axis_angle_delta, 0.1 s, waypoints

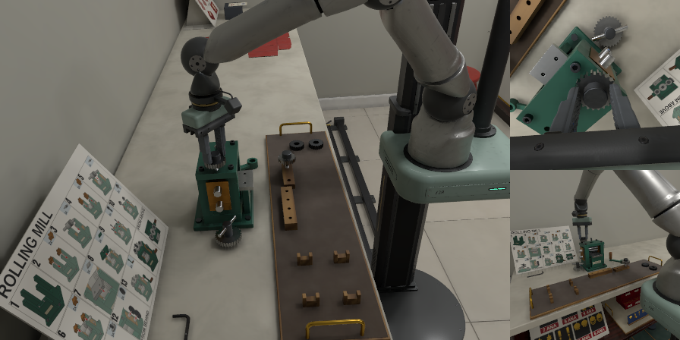R 149 -555 212, 0 0 -100, 75 -66 0, 33. Base. Camera 973 -439 718, -83 -3 -56, 1 100 -7

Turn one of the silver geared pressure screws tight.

position: 0.1 0.0 0.0; rotation: 0.06 0.10 -0.99 1.4; gripper: 0.0
base: 0.0 0.0 0.0
